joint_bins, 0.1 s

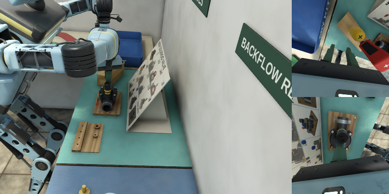R joints 131 22 -99 111 98 -82 154, 427 -43 122, 0 0 -100, -91 -40 0, 0. L joints 126 64 -80 136 -77 99 -93, 359 257 183, 0 0 -100, 24 -97 0, 37. Torso joints 362. Base. Camera 580 -1047 703, 2 84 -54, 100 3 8

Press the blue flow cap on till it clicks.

128 128 128 128 128 128 128 76 128 128 128 128 128 128 128 85 128 128 128 128
